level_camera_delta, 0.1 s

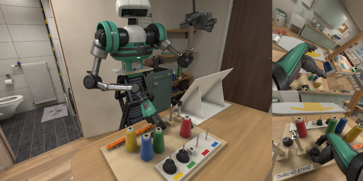R 112 414 595, 52 86 1, 2 0 -100, 49, tips 15 15 124, 23 79 126, 7 79 125, -10 40 66, -22 39 60. L 262 -67 629, -69 29 -66, -70 -4 71, 96, tips 15 12 123, 21 -106 124, 4 -106 125, -13 -107 122, -28 -104 102. Base. Camera 464, -2 36 93, 100 5 0

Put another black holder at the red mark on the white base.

R504510500500500500501t500500500i500500500r500500500l500500500 L500500500 B500500500
